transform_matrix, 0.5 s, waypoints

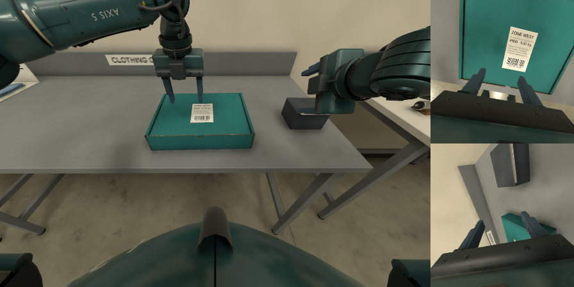R 474 -233 184, 83 2 -56, -56 -1 -83, 80. L 506 83 150, 11 0 -99, 1 -100 0, 70. Base. Head 0 45. Camera 110 0 361, 71 0 -71, 0 -100 0
right matrix: 0.021 -0.559 0.829 0.474 -1.000 -0.011 0.018 -0.233 -0.001 -0.829 -0.559 0.184; gripper: 0.080
left matrix: 0.994 0.013 0.105 0.506 0.013 -1.000 -0.002 0.083 0.105 0.003 -0.994 0.150; gripper: 0.070
base: 0.000 0.000 0.000
head: -0.001 0.787

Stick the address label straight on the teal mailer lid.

right matrix: 0.021 -0.559 0.829 0.474 -1.000 -0.011 0.017 -0.233 0.000 -0.829 -0.559 0.184
left matrix: 0.981 0.002 0.195 0.486 0.001 -1.000 0.003 0.165 0.195 -0.002 -0.981 0.189; gripper: 0.090
